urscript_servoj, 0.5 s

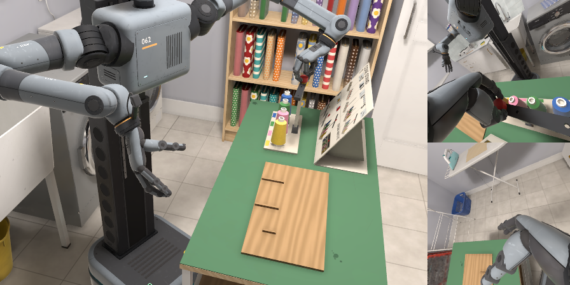R joints -44 85 38 133 -111 49 -40, 457 -287 292, 63 62 -46, 25 -73 -64, 96, tips 17 -13 122, 29 106 123, 6 107 125, -18 107 121. L joints 51 108 -81 78 -40 96 38, 363 511 256, -1 -1 -100, 44 90 -1, 22, tips 17 -29 123, 25 -66 124, 6 -68 124, -13 -41 58. Torso joints 727. Base. Camera 1055 -880 916, -53 66 -54, 76 65 4
servoj([-0.7765, 1.4761, 0.6695, 2.3177, -1.9389, 0.8555, -0.6920]) # right
rq_move(0) # right
set_thumb([0.017, -0.013, 0.122]) # right
set_index([0.029, 0.106, 0.123]) # right
set_middle([0.006, 0.107, 0.125]) # right
set_ring([-0.018, 0.107, 0.121]) # right
servoj([0.8954, 1.8778, -1.4149, 1.3588, -0.7063, 1.6758, 0.6607]) # left
rq_move(197) # left
set_thumb([0.017, -0.029, 0.123]) # left
set_index([0.025, -0.066, 0.124]) # left
set_middle([0.006, -0.068, 0.124]) # left
set_ring([-0.013, -0.041, 0.058]) # left
set_torso([0.727])
set_base([0.000, 0.000, 0.0000])

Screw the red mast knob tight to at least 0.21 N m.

servoj([-0.7787, 1.4735, 0.6697, 2.3190, -1.9406, 0.8544, -0.6933]) # right
set_index([0.029, 0.106, 0.124]) # right
servoj([1.0551, 1.7732, -1.3690, 1.4624, -1.2936, 1.9281, -0.0283]) # left
rq_move(237) # left
set_thumb([0.018, -0.045, 0.119]) # left
set_index([0.024, -0.058, 0.122]) # left
set_middle([0.006, -0.058, 0.121]) # left
set_ring([-0.013, -0.041, 0.057]) # left
set_base([0.000, 0.000, 0.0001])
